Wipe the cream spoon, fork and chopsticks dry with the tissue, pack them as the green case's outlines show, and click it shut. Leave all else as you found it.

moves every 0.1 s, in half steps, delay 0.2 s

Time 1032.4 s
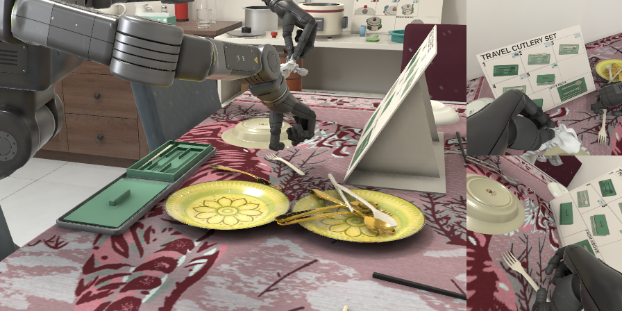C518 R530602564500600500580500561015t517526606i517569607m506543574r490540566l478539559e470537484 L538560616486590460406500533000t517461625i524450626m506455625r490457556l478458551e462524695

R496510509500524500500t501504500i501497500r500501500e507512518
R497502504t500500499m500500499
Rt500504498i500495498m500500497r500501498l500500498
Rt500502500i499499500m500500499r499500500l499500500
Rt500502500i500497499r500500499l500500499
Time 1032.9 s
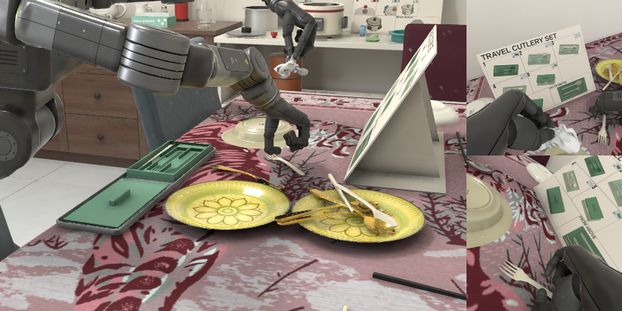C518 R529605567500600500591500542011t517528606i518564608m506544574r490540566l479539560e472539487 L538560616486590460406500533000t517461625i524450626m506455625r490457556l478458551e462524695

Rt500500501i499502501m500500502r500500501l500500501
hold
Ri500502501
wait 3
R498512500
R498524500
R496528501
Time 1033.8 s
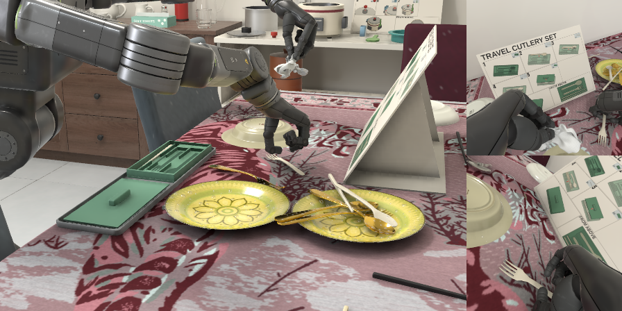C518 R529605567500600500590500543009t517530606i518564608m506543574r490541566l479539560e472539487 L538560616486590460406500533000t517461625i524450626m506455625r490457556l478458551e462524695

R496522499
R498516500
R498512500
R498506500
hold
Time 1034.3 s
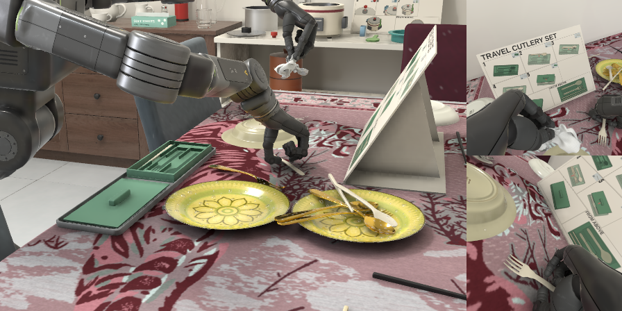C518 R529611567500600500590500543009t517530606i518564608m506543574r490541566l479539560e471543488 L538560616486590460406500533000t517461625i524450626m506455625r490457556l478458551e462524695

hold
Rt500503500i500497500
Rt500505500i500495500
hold
Ri500495500
Ri500495500
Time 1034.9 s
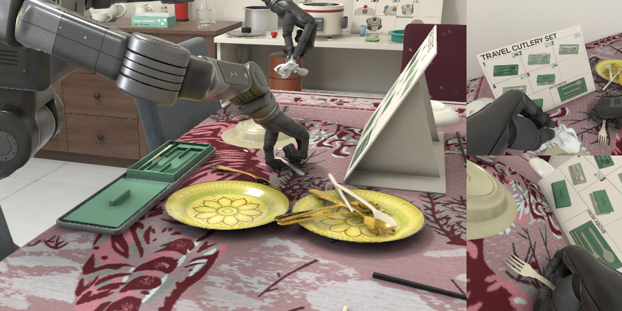C518 R529612567500600500590500543003t517534606i518560608m506543574r490541566l479539560e471543489 L538560616486590460406500533000t517461625i524450626m506455625r490457556l478458551e462524695

Rt500501500
Rt500502500i500495500
Rt500499499i500499499
Rt501502498i501497498m500500497r500500497l500500498
Rl501500497
Rt501504499i501497499m500500497r500500497
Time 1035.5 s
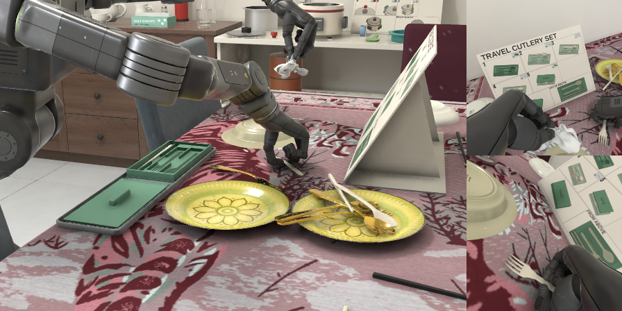C518 R529612567500600500590500543000t517535606i519556608m506543574r490541566l479539560e471543489 L538560616486590460406500533000t517461625i524450626m506455625r490457556l478458551e462524695

Rt500503499i500497499m500500497r500500497l501501497
Rm500500497r500500497
Rt500503499i500496499m500500497l500500498
Rm500500497r500500497l500500498
hold
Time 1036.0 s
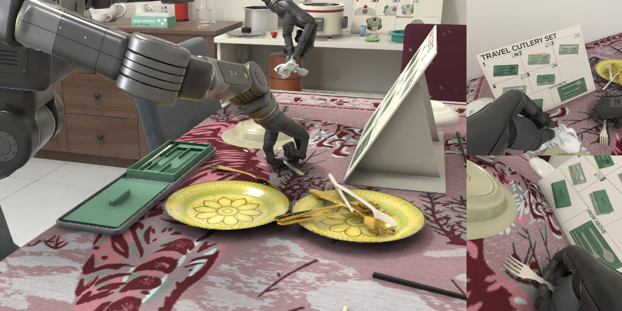C518 R529612567500600500590500543000t518535606i519555608m506544569r490540561l479540555e471543488 L538560616486590460406500533000t517461625i524450626m506455625r490457556l478458551e462524695

R498494500m500500497r500501498l500501498
R498488500
R498480498
R498472498m500501499r500501499
R498466500
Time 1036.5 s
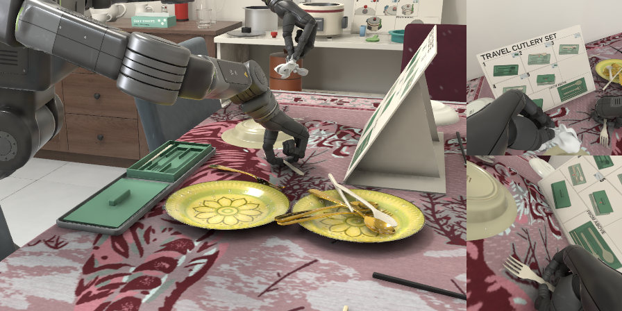C518 R529610567500600500590500543000t518535606i519555608m507544565r490541558l479541553e471542488 L538560616486590460406500533000t517461625i524450626m506455625r490457556l478458551e462524695

R498458500e505474497
R498458500
R494462499
R488470498500490500500
R482474499500476500500
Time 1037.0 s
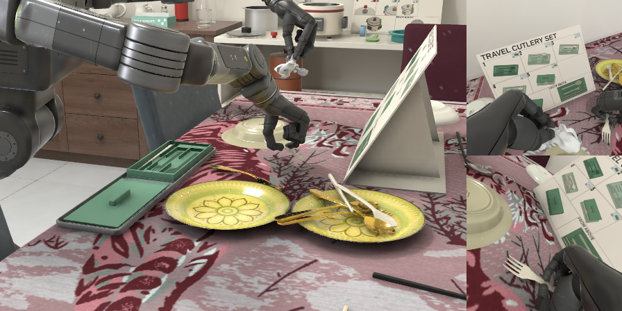C518 R529601567500600500590500543000t518535606i519555608m507545564r490542558l479541553e472537487 L538560616486590460406500533000t517461625i524450626m506455625r490457556l478458551e462524695

R476480500500466500500
R467484500500462500500
R464488500500462500500
R462492499502462500500e489484480
R461494501502462500500
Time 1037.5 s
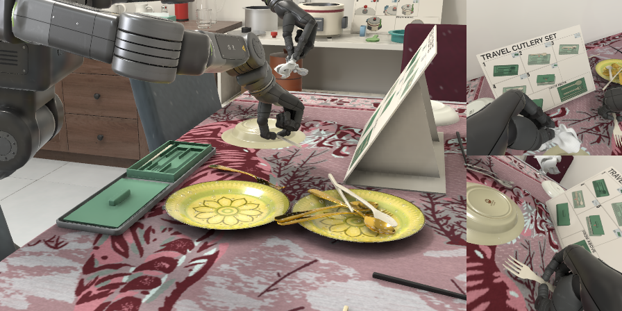C518 R523596567500600499577500564000t518535606i519555608m507545564r490542558l479541553e469533482 L538560616486590460406500533000t517461625i524450626m506455625r490457556l478458551e462524695

R464496500500462500500
R465496500500462500500
R465496500500462500500
R464496500500462500500
R463496502500462502500
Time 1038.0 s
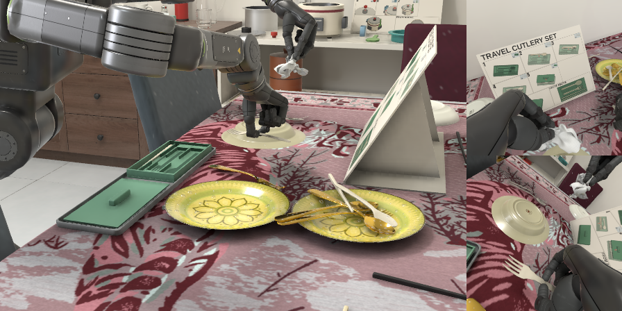C518 R514595567500600500551500586000t518535606i519555608m507545564r490542558l479541553e467531478 L538560616486590460406500533000t517461625i524450626m506455625r490457556l478458551e462524695

R465496502500462502500
R465496500500462500500
R464498500500462500500e498504498
R462500499500462500500e500506500
R461500501500462500500e501510504
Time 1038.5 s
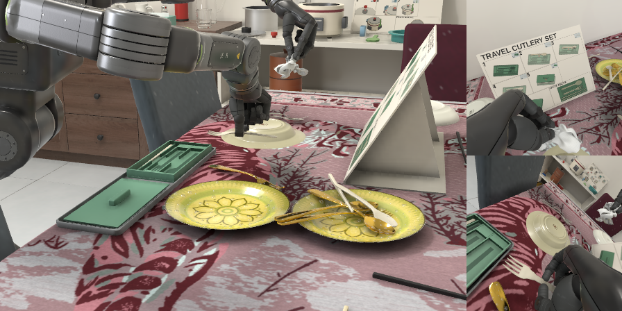C518 R505595568500600500518500598000t518535606i519555608m507545564r490542558l479541553e466532477 L538560616486590460406500533000t517461625i524450626m506455625r490457556l478458551e462525695

R463502502500462502500e501512504
R463502502500462502500e503510507
R464504500500462500500e504510509
R464504500500462500500
R463506502500462500500
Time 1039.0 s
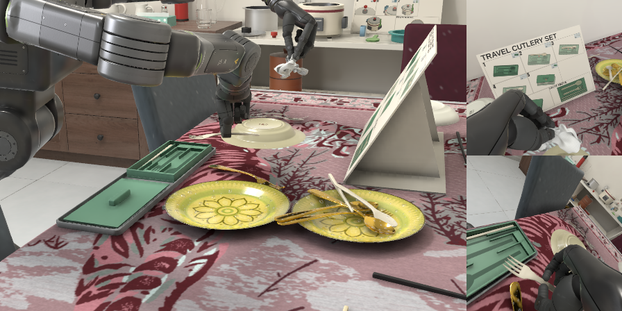C518 R495596568500600500484500599000t518535606i519555608m507545564r490542558l479541553e466534478 L538560616486590460406500533000t517461625i524450626m506455625r490457556l478458551e462524695

R461506501500462500500
R461506501500462502500
R461506501500462502500i501496497
R461508501500462500500
R462508499500462500500e509502516
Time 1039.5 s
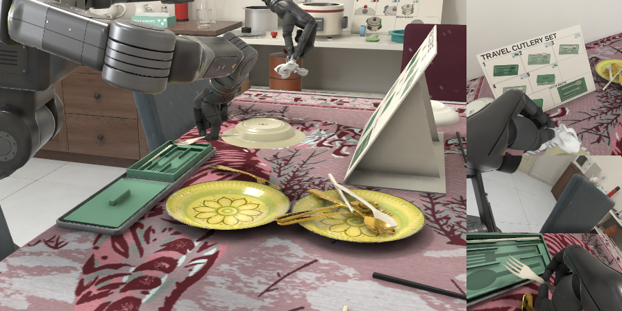C518 R486598568500600500451500587000t518535606i519555608m507545564r490542558l479541553e468538481 L538560616486590460406500533000t517461625i524450626m506455625r490457556l478458551e462524695

R462506499500462500500
R463506502500462500500t500504499
R461508501500462500500t500503499i500498500
R461508501500462500500
R462508499500464500500
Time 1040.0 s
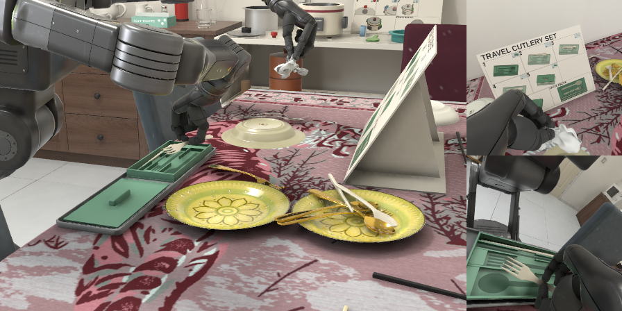C518 R476600569500600500424500565000t518536606i519553606m507545564r490542558l479541553e470539486 L538560616486590460406500533000t517461625i524450626m506455625r490457556l478458551e462524695

R461506501500462500500
R462506499500462500500e513500527
R469504501500470500500
R484502499
hold
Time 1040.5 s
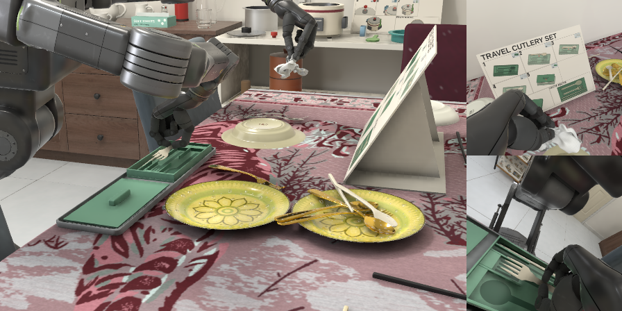C518 R466602569500600500407500536000t518536607i519553607m507545564r490542558l479541553e473540491 L538560616486590460406500533000t517461625i524450626m506455625r490457556l478458551e462524695

hold
hold
R500504498501506496500
R501510496504510491500
R499512494506512487500t501504498
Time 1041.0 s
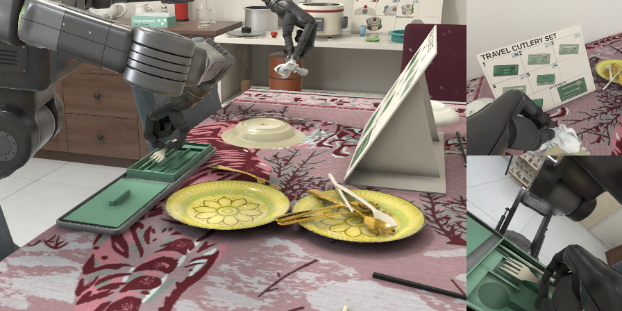C518 R465603569501600500406500533000t518536607i519553607m507545564r490542558l479541553e473540491 L538560616486590460406500533000t517461625i524450626m506455625r490457556l478458551e462524695

R499512494506514489500
R499506496505508493500
hold
R498498500
hold
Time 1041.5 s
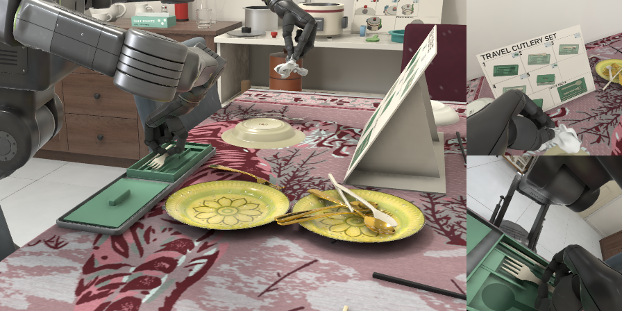C518 R466605568509600504409506542000t518536607i519553607m507545564r490542558l479541553e470541486 L538560616486590460406500533000t517461625i524450626m506455625r490457556l478458551e462524695

hold
hold
R498502500
R498506500
R498508500t500505497i500498500
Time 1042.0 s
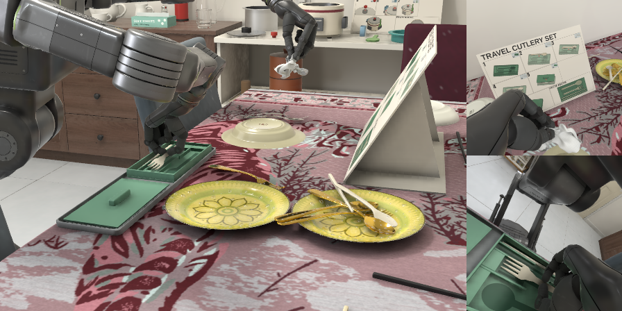C518 R466606569509599504409506541000t518536607i519553607m507545564r490542558l479541553e470541486 L538560616486590460406500533000t517461625i524450626m506455625r490457556l478458551e462524695

R498506500
R500506500500498500500
R500506500
R498504498
hold
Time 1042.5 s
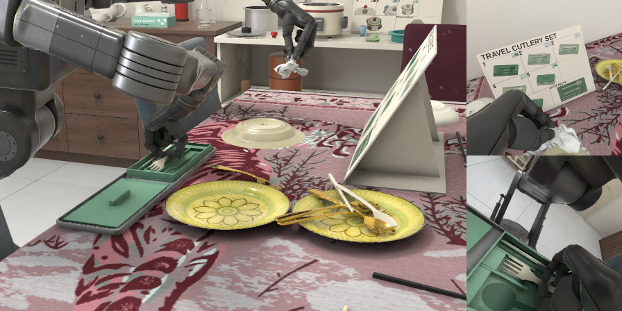C518 R466608569509600504409506541000t518536607i519553607m507545564r490542558l479541553e470543487 L538560616486590460406500533000t517461625i524450626m506455625r490457556l478458551e462524695

hold
R498500500
hold
Rt500503499i500499500
Rt500500501i500499500
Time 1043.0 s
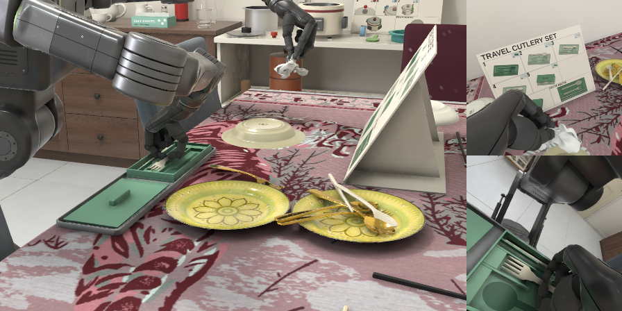C518 R466608569509600504409506541000t517536606i519554608m507545564r490542558l479541553e470543487 L538560616486590460406500533000t517461625i524450626m506455625r490457556l478458551e462524695

Rt500499500i500501500
Rt500498500i500502500
Rt500497500i500503500
Rt500496501i499503500
Rt500497500i499505500m500500502r500500501l500500501
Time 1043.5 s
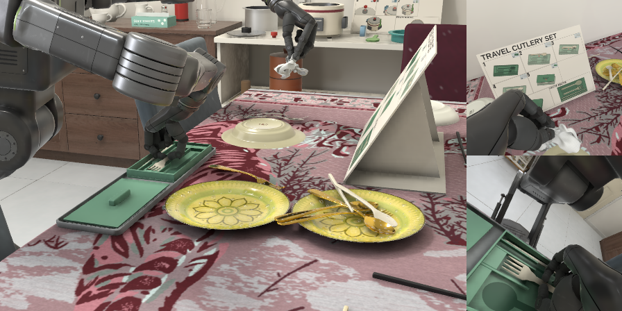C518 R466608569509600504409506541000t517535606i519555608m507545564r490542558l479541553e470543487 L538560616486590460406500533000t517461625i524450626m506455625r490457556l478458551e462524695

Rt500499500r500500502
Rm500499504r500499504l500500502
Ri499503500r500499503
Ri500503500m500500502
Rm500500501l500499501
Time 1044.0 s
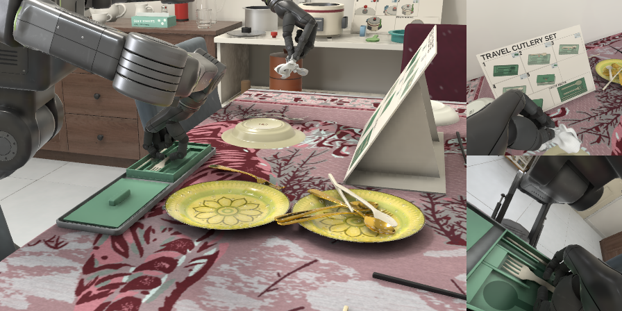C518 R466608569509600504409506541005t517532607i518560608m507544568r490541560l478541554e470543487 L538560616486590460406500533000t517461625i524450626m506455625r490457556l478458551e462524695

hold
hold
R498490498
R498482498
R501474496i499500500m500500501r500500501l501500501
R501470492498502500500i500499500m500500503r500500502l500500502
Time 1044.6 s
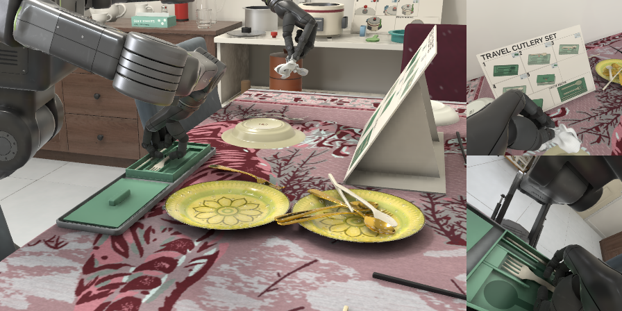C518 R466607569509600504409506541006t517532607i518563608m507544569r490541561l478540555e470542486 L538560616486590460406500533000t517461625i524450626m506455625r490457556l478458551e462524695

R507462485497512504500m500500504l500500502
R510456479499524508500t500501500m500500502r500500502l500500502e489474472
R515454472498532512500i500499500m500500502r500500502
R516456468498534512500l500500501
R520462467501536508500m500500502r500500502l500500501
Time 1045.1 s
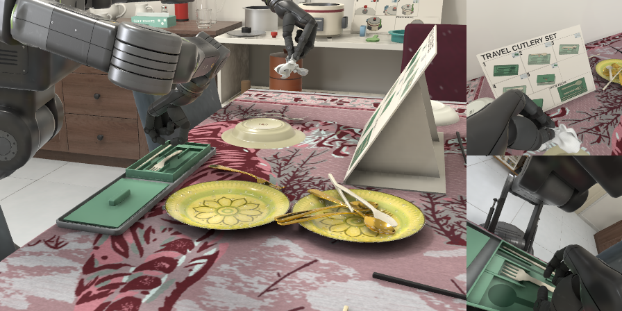C518 R468597564504600502416503554005t517533607i518562608m507543572r490541564l478540558e468537481 L538560616486590459406500533000t517461625i524450626m506455625r490457556l478458551e462524695

R523468463503536505500
R525474460508536503500l501499501
R528478456508536501500
R528482458508536501500
R527486460510536502500e455488457
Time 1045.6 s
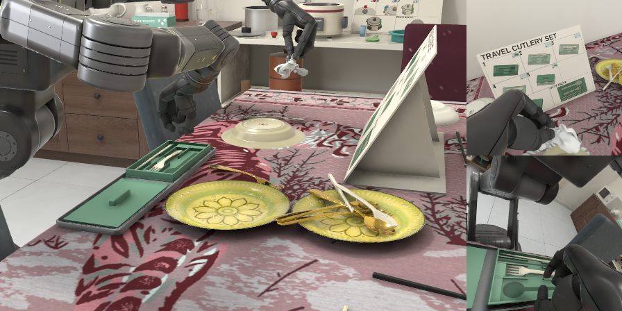C518 R475589555500600505437496578004t517533607i518561608m507543574r490541566l479539559e458534468 L538560616486590460406500533000t517461625i524450626m506455625r490457556l478458551e462524695

R527488462510534502500e454490459
R527486460508536499500
R527486462508536499500
R525488462508536499500
R525488462510536502500
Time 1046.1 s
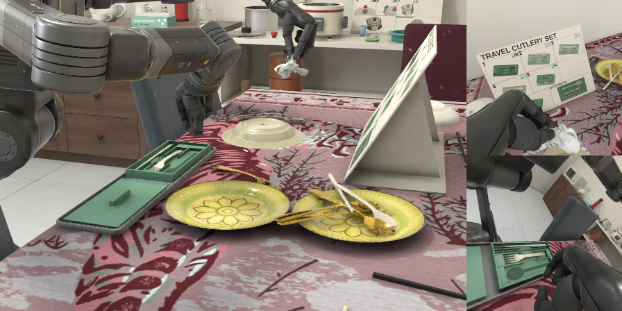C518 R482586545502599513466489593004t517533607i518561608m507543574r490541566l479539559e445532457 L538560616486590460406500533000t517461625i524450626m506455625r490457556l478458551e462525695

R525488462510536502500
R527486462508536499500
R527486464508536499500
R527486464508536499500
R525488464508536501500
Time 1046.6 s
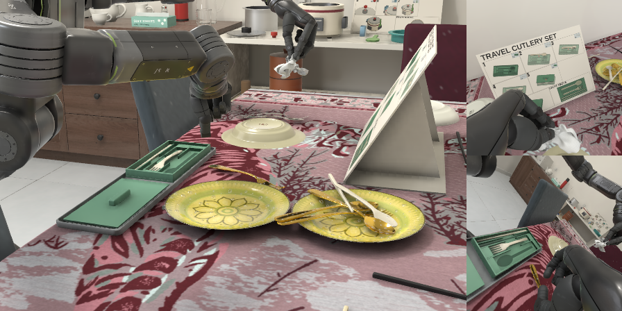C518 R490583535507598520498480598004t517533607i518561608m507543574r490541566l479539559e434531451 L538560616486590460406500533000t517461625i524450626m506455625r490457556l478458551e462525695

R525486462508536501500
R525486462510536500500
R527486464510536500500
R527488464508536499500
R527486464508536499500
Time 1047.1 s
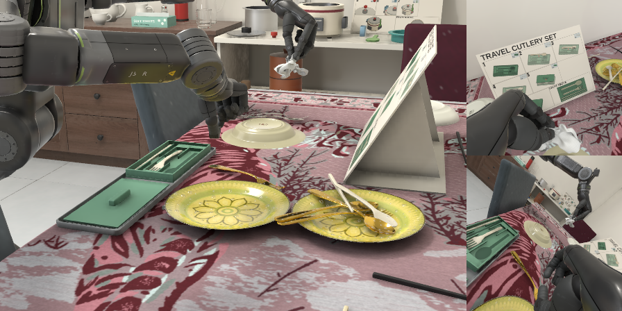C518 R497580525513596525530472591004t517533607i518561608m507543574r490541566l479539559e424529447 L538560616486590460406500533000t517461625i524450626m506455625r490457556l478458551e462525695

R525486464508536499500
R524486466508534501500
R522488467508532501500
R514492480506522499500
R503496492
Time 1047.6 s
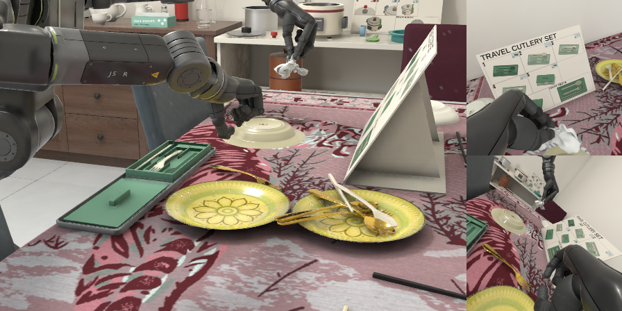C518 R505577516520594527557467575004t517533607i518561608m507543574r490541566l479539559e417527445 L538560616486590460406500533000t517461625i524450626m506455625r490457556l478458551e462525695

hold
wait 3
R499498504
hold
hold
R498498502
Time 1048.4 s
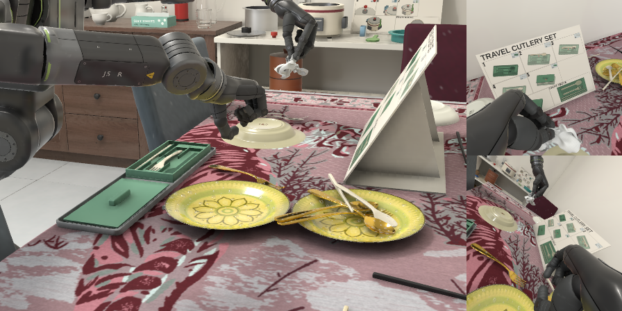C518 R506576515522594527559465573004t517533607i518561608m507543574r490541566l479539559e416527445 L538560616486590460406500533000t517461625i524450626m506455625r490457556l478458551e462525695

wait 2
Rt500499501i500501502
Rt501493508i499510511m499501510
Rt501477517i500526518m498512533
Rt501463516i504538514m499539548
Rt499466509i504531505m500559539
Rt497476500i506515499m501545518
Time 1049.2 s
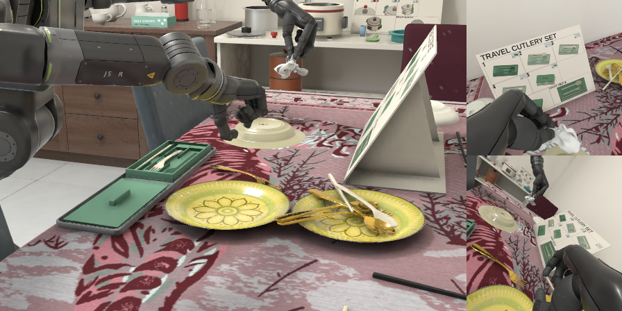C518 R506576515522594527559465573029t518519620i517580624m505547597r490541566l479539559e416527445 L538560616486590460406500533000t517461625i524450626m506455625r490457556l478458551e462525695

Rt497489498i503506498m501527502
Rm501511499
Ri501503499
hold
R509502508497508504500t500505501i500490501m500493500
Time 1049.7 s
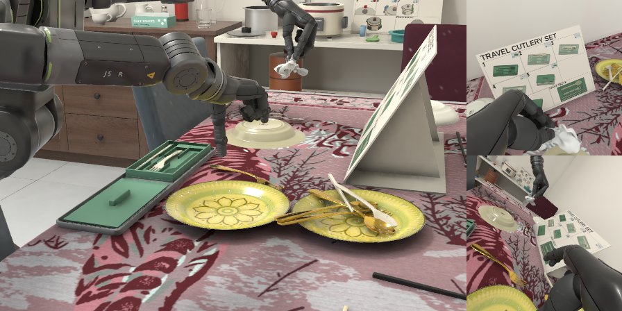C518 R506576515522594527559465573096t515488623i523605624m506604625r490541566l479539559e416527445 L538560616486590460406500533000t517461625i524450626m506455625r490457556l478458551e462525695

R531510520495520507500t500510501i500484501m500488500e541494509
R548516529495530507500t500513501i500486501m500488500
R553516532495534507500t500513500i500488500m500488500
R549516531495534507500t500512500i500488500m500488500
R552514530493534507500t500513500i500489500m500488500
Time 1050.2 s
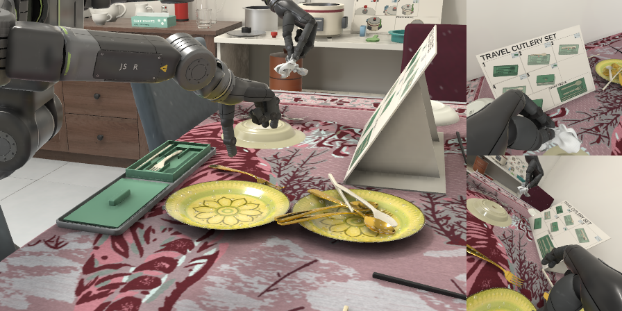C518 R513579519521596521571471563078t515499624i524590625m506594625r490541566l479539559e427527448 L538560616486590460406500533000t517461625i524450626m506455625r490457556l478458551e462525694

R552514530493534507500t500513500i500488500m500488500
R552514530495536507500t500511500i500488500m500488500
R552516528495536507500t500510500i500488500m500488500
R550518525494534509500t500509500m500488500
R547520523494530509500t500510500i500495500m500495500
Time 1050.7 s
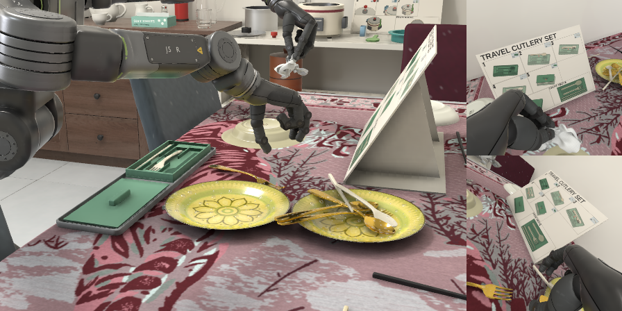C518 R527584526518598510589479540041t515518624i524571626m506575625r490541566l479539559e444531456 L538560616486590460406500533000t517461625i524450626m506455625r490457556l478458551e462525695

R545522518495526507500t500509500i500496500m500495500
R546524516495522507500t500504500m500496500
R547526512495520507500t500500499m500499500
R545526510495518507500t500505499i500497499m500497499r500500498l500500499
R543526510495518507500t500502500i500500499m500499500r500499500l500500501e544506550
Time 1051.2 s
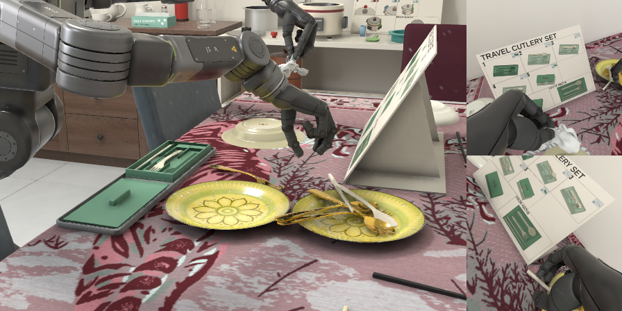C518 R539591531511599501598489518020t515529624i524563626m506564625r490541566l479539559e458536468 L538560616486590460406500533000t517461625i524450626m506455625r490457556l478458551e462524695

R533520508495516505500t500503500i500499500m500498500l500501500
R515508505t500504499i500498500m500497499r500500498l500501498
Rt500499500i500501500m500501500r499500500l501500500
Rm500501500l500499501
R496498497500500500500r500500502
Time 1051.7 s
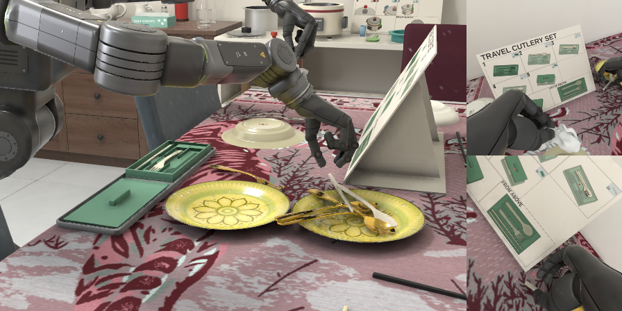C518 R548596533506600497600494506013t515533624i524561625m506562625r490540565l479540558e465537476 L538560616486590460406500533000t517461625i524450626m506455625r490457556l478458551e462524695

Ri500501501
hold
hold
R500506500500500502500
R500516500501498504500
R500522500501498504500
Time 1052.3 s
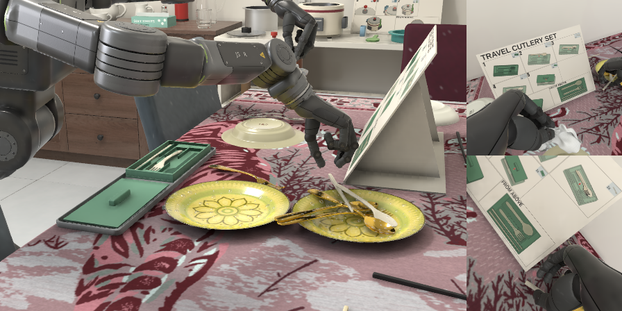C518 R547596533506600497600494506018t515531624i524563626m506563625r490540566l479539560e465537476 L538560616486590460406500533000t517461625i524450626m506455625r490457556l478458551e462524695

R498518500501498504500
R498514502
R498512500
R498510500
R498508500
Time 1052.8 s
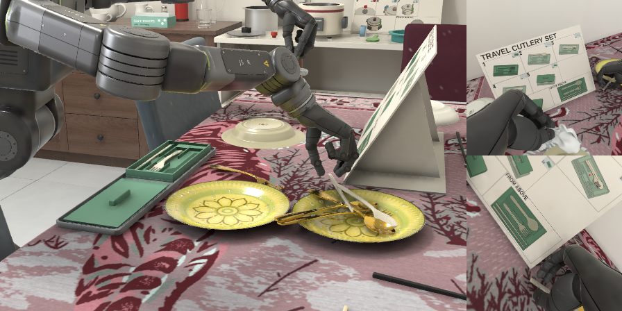C518 R548601533503600498600497507018t515531624i524563626m506563625r490540566l479539560e465539478 L538560616486590460406500533000t517461625i524450626m506455625r490457556l478458551e462524695

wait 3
R498498500
hold
hold
R498498498
hold
hold
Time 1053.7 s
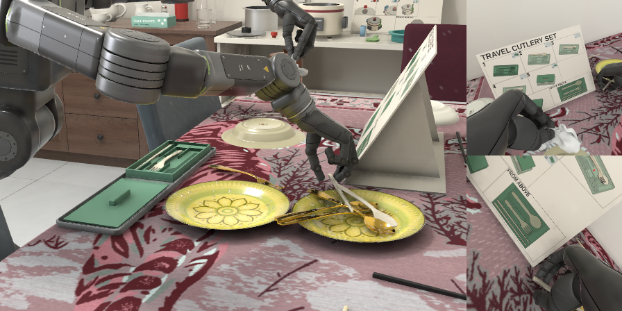C518 R548603533503600498600497507018t515531624i524563626m506563625r490540566l479539560e465540478 L538560616486590460406500533000t517461625i524450626m506455625r490457556l478458551e462524695

hold
Rt500504500i500494499m500496500
hold
Ri500494500m500496500
Rt500503500i500496500m500496500
Rt500503500i500496500m500496500
Rt500503500i500495500m500495500
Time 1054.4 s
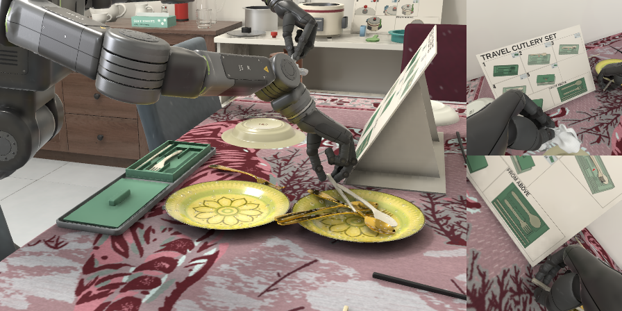C518 R548603532503600498600497507009t515534624i524557625m506559625r490540566l479539560e465540478 L538560616486590460406500533000t517461625i524450626m506455625r490457556l478458551e462524695

Rt500504500i500495500m500495500
Rt500499500i499500500m500498500
Rt500507498i499498499m500498499r500500499l500501499
Rt501514495i498495497m500496497r500500497l501500497
Rt502518493i498492496m499494496
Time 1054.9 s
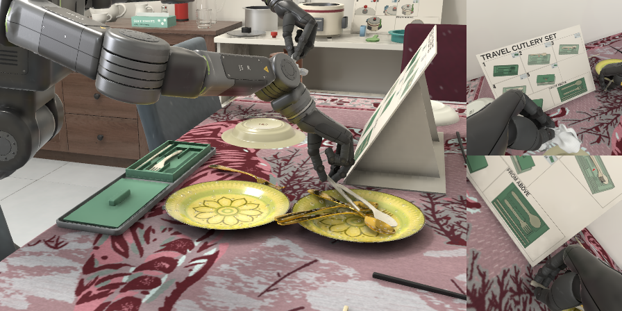C518 R548603532503600498600497507004t515535625i524554626m506555626r490540566l479539560e465540478 L538560616486590460406500533000t517461625i524450626m506455625r490457556l478458551e462524695

Rm499493496r500500497l501501497
Ri499491497r500500497l501500497
Rt502515495r500500497
Rr500500497l500500498
hold
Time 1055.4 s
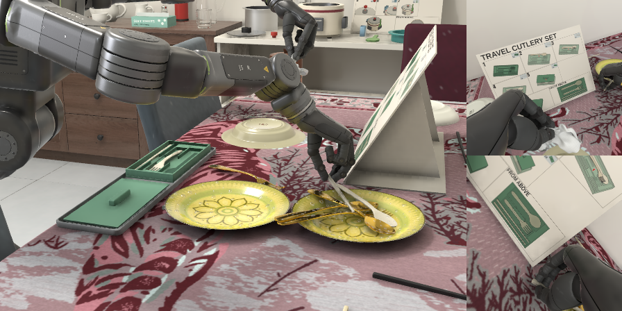C518 R548603532503600498600497507001t515538623i524554625m506555625r490540562l479539556e465540478 L538560616486590460406500533000t517461625i524450626m506455625r490457556l478458551e462524695

Rr500500497l500500498
hold
Rr499501498l500501498
R492496501
R486494500
R482494499r500501499l500501499
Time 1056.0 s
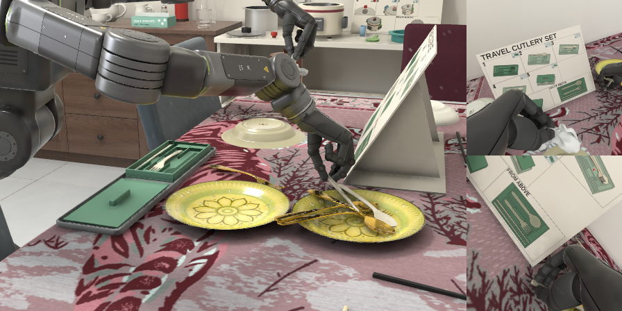C518 R547603532503600498600497507001t515537624i524553625m506555625r490540558l479540552e465540477 L538560616486590460406500533000t517461625i524450626m506455625r490457556l478458551e462524695

R482492497
R482488497
R484482497t502516494r500502499l500501499
R486474500
R488468500
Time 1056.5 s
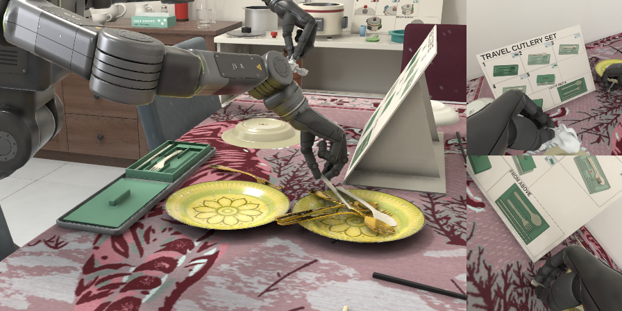C518 R543601532503600498600497507001t515537624i524553625m506555625r490541557l478541551e463539474 L538560616486590460406500533000t517461625i524450626m506455625r490457556l478458551e462524695

R490462498e501476494
R492460501
R494472499
hold
hold
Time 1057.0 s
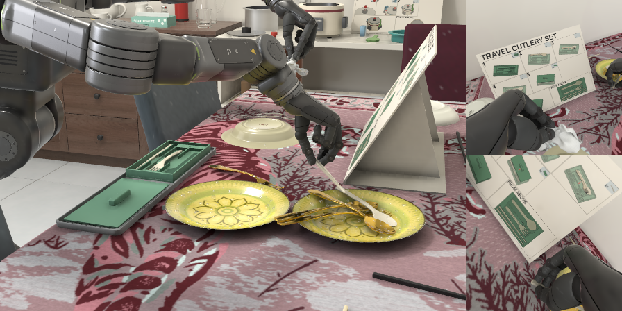C518 R541593532503600498600497507001t515538624i524553625m506555625r490543556l478542551e462534472 L538560616486590460406500533000t517461625i524450626m506455625r490457556l478458551e462524695

hold
R462496518500492502500
R427492536501484504500
R423492535503480505500
R441494526503480505500
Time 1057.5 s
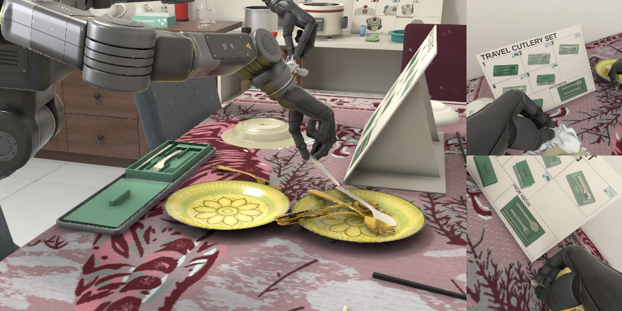C518 R534592536502600498599499513001t515538624i524553625m506555625r490543556l478542550e460534470 L538560616486590460406500533000t517461625i524450626m506455625r490457556l478458551e462524695

R458496521503474505500
R469498517502468502500i497491496
R473498515500464500500e490488488
R473498515500464500500
R475498516500464500500
